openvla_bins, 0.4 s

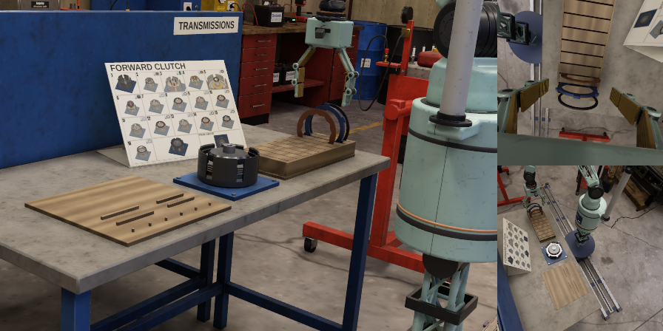R 226 -206 2173, -8 96 26, -81 -22 55, 155. Camera 535, 8 -96 -27

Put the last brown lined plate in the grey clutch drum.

124 161 137 128 128 128 224
